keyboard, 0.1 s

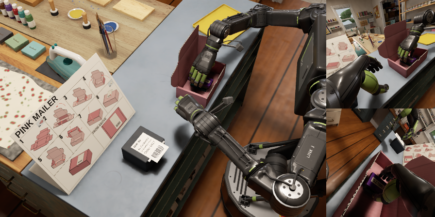R 161 1050 971, -11 99 7, -47 1 -88, 53, tips 15 13 124, 21 81 125, 3 81 125, -13 81 122, -28 82 110. L 103 961 743, 16 87 46, 65 26 -71, 52, tips 15 -14 124, 21 -80 126, 4 -81 126, -12 -81 122, -28 -83 109. Base. Camera 1955, -1 79 61, 100 1 0

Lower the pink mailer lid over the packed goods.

R> r8 x1
